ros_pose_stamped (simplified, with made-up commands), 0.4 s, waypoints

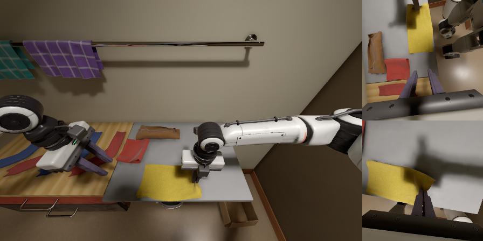R 356 -56 805, -1 7 -100, 0 -100 -7, 3. L 359 265 902, 8 -21 -97, -100 -1 -8, 35. Base. Head 0 42. Camera 154 0 1302, 74 0 -67, 0 -100 0
right_pose: {position: {x: 0.3560, y: -0.0557, z: 0.8047}, orientation: {x: -0.999, y: -0.002, z: 0.003, w: 0.035}}
right_gripper: {position: 0.0031}
left_pose: {position: {x: 0.3593, y: 0.2645, z: 0.9023}, orientation: {x: 0.703, y: -0.702, z: 0.103, w: 0.045}}
left_gripper: {position: 0.0346}
base: {forward: 0.0000, left: 0.0000, turn_left: 0.000}
head: {pan: 0.002, tilt: 0.733}

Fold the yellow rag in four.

right_pose: {position: {x: 0.3560, y: -0.0457, z: 0.8297}, orientation: {x: -1.000, y: -0.005, z: 0.005, w: 0.029}}
right_gripper: {position: 0.0052}
left_pose: {position: {x: 0.3573, y: 0.2745, z: 0.9063}, orientation: {x: 0.704, y: -0.702, z: 0.098, w: 0.045}}
head: {pan: -0.009, tilt: 0.730}
